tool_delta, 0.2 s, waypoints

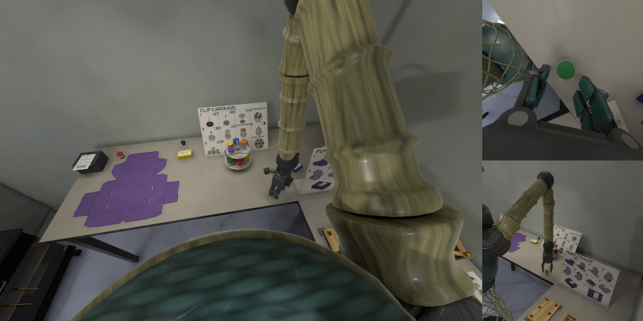R 181 711 414, 0 100 0, 62 1 78, 54. Base. Camera 780, 0 76 65, 100 0 0

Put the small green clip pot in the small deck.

R502501524500500500500 B500500500
